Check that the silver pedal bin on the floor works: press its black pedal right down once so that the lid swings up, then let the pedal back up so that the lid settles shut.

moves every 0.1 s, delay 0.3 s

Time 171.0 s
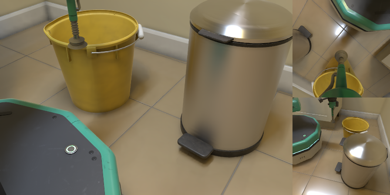C536 R458572403501600500402501481040e435443358

hold
R505503498
R512508495
R520515492
R528522488
R535527486
R540530485501500499500
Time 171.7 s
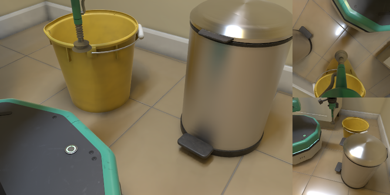C536 R462575402500600500402501481040e437444358

R542532484501500498500
R542532485501500497500
R542532486502500497500
R542533487503500496500
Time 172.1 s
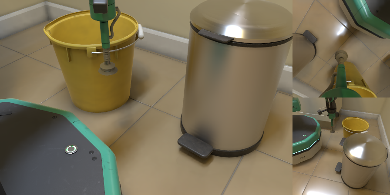C536 R478587396500600501402500481040e448451361

R542534488503500494500
R542535489504500493500
R541535492504500493500
R541536494504500492500
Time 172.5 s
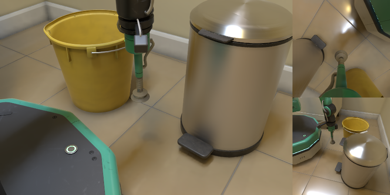C536 R496602390504600504402505481040e462463361

R537534498504500492500
R531531501503500493500
R524524504502500494500
R516518506
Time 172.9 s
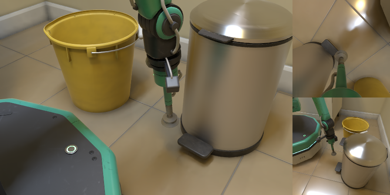C536 R514618386514599510403515481040e473478360

R510510505501500498500
hold
hold
hold
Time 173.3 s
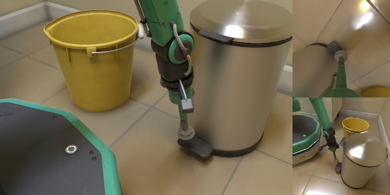C536 R524627389519597512404521482040e477491360

hold
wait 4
R504503502501501499500
R509508504
R512515505501500498500
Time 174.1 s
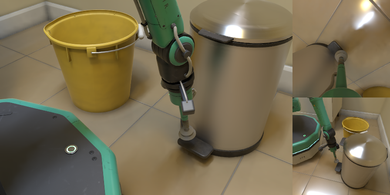C536 R524628389520597512404522482040e478492360

R512519506501500497500
R510520505
R508519504501500499500
R506518503
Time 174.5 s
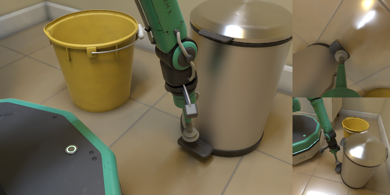C536 R527631390522597513404524483040e479497360

R504518503
R502517502
R500517500
R497517498
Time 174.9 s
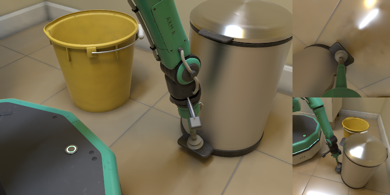C536 R531640392523596514405525483040e480507361

R496517497
R495519497
R495521497
R495521497
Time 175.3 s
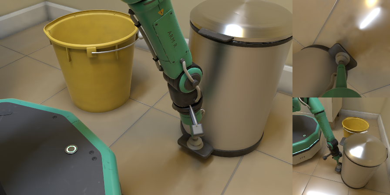C536 R533645393524596515405526483040e480513361

R495520497
R495518497
R495516497
hold
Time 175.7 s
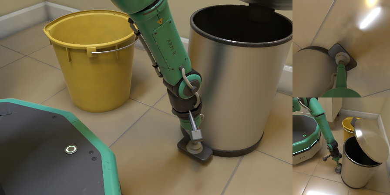C536 R533649393524596515405526483040e480518360

hold
hold
hold
R495505497
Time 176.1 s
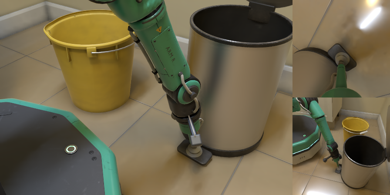C536 R533652393524596515405527483040e479521360

R495501497
R495497497
R496494498
R497493498
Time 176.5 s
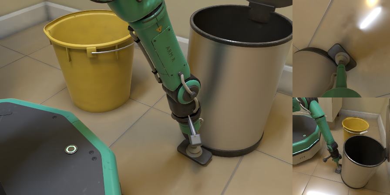C536 R533652393524596515405526483040e479520360

R498491499
R499490499
R499489500
R500487500
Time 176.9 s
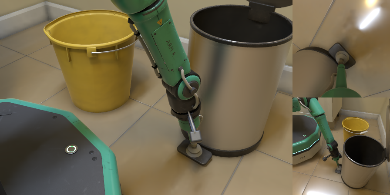C536 R532649393523596515405526483040e480517361

R499484499
R497481498
R493477496
R489469492
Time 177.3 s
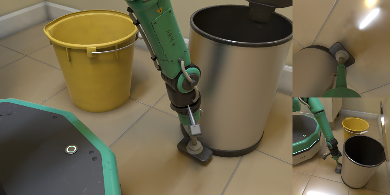C536 R532645392523596514405526483040e480512361

R486463489
R483461486499500501500
R480463483498500502500
R478465481
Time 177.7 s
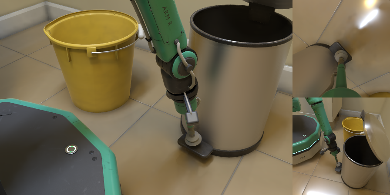C536 R529635390524596515405526483040e479500360

R478468481499500502500
R482474484
R487482488499500501500
R493491494
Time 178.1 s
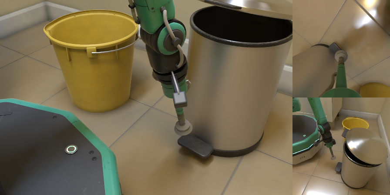C536 R519617382522597513405525483040e475481357

hold
R500500500
hold
hold
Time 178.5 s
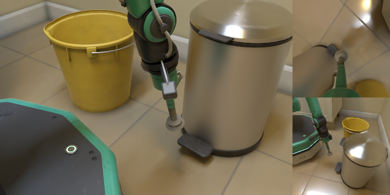C536 R514610378522597513404524483040e471471353

hold
hold
hold
hold
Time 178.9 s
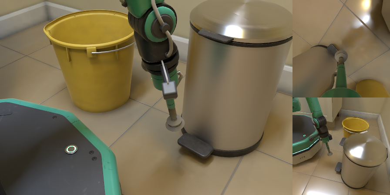C536 R514610378521597512404523482040e471472353

hold
hold
hold
hold
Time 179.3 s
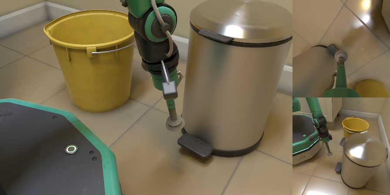C536 R514610378521597512404523483040e471472353

done
